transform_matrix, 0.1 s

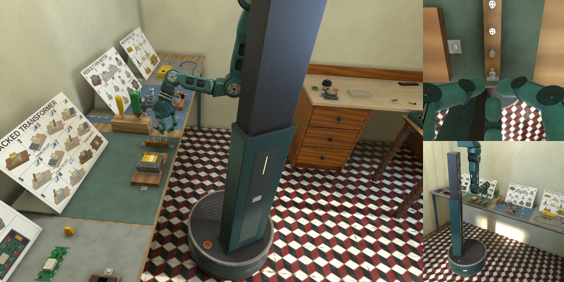R 192 312 901, 1 0 -100, 51 -86 0, 14, tips 0 -19 151, 11 7 150, -12 7 150. Base. Camera -741 539 1573, 71 -36 -61, -42 -91 4
matrix: 0.861 0.509 0.007 0.192 0.509 -0.861 0.001 0.312 0.006 0.003 -1.000 0.901; gripper: 0.014; thumb: 0.000 -0.019 0.151; index: 0.011 0.007 0.150; middle: -0.012 0.007 0.150
base: 0.000 0.000 0.000

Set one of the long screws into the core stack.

matrix: 0.861 0.509 0.006 0.192 0.509 -0.861 0.001 0.312 0.006 0.003 -1.000 0.883; gripper: 0.000; thumb: 0.000 -0.006 0.145; index: -0.003 -0.001 0.141; middle: 0.003 -0.001 0.141
